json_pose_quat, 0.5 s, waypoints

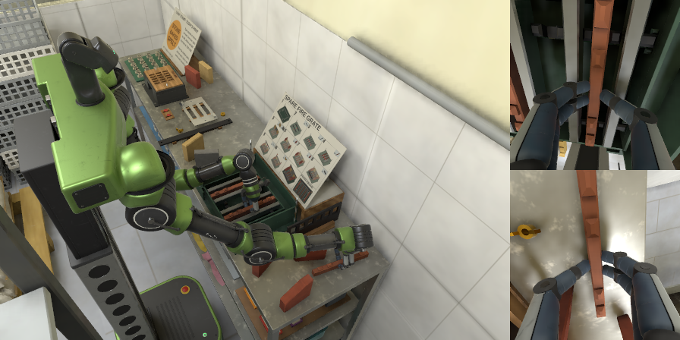R 670 -371 22, -1 -9 -100, -13 -99 9, 12, tips 0 -14 144, 12 15 146, -12 15 146. L 475 -6 63, 0 9 -100, 0 -100 -9, 12, tips 0 15 144, 12 -15 146, -12 -15 146. Base. Camera 26 -853 1247, 34 62 -71, 88 -48 1
{"right": {"position": [0.670, -0.371, 0.022], "rotation": [0.045, 0.997, -0.064, -0.004], "gripper": 0.012, "thumb": [0.000, -0.014, 0.144], "index": [0.012, 0.015, 0.146], "middle": [-0.012, 0.015, 0.146]}, "left": {"position": [0.475, -0.006, 0.063], "rotation": [0.047, -0.999, -0.002, 0.001], "gripper": 0.012, "thumb": [0.000, 0.015, 0.144], "index": [0.012, -0.015, 0.146], "middle": [-0.012, -0.015, 0.146]}, "base": [0.000, 0.000, 0.000]}

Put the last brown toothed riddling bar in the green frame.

{"right": {"position": [0.670, -0.371, 0.074], "gripper": 0.000, "thumb": [0.000, 0.006, 0.135], "index": [0.012, -0.001, 0.139], "middle": [-0.012, -0.001, 0.140]}, "left": {"position": [0.475, -0.006, 0.064], "rotation": [0.048, -0.999, -0.002, 0.000], "gripper": 0.017, "thumb": [0.000, 0.017, 0.144], "index": [0.012, -0.017, 0.146], "middle": [-0.012, -0.017, 0.146]}}
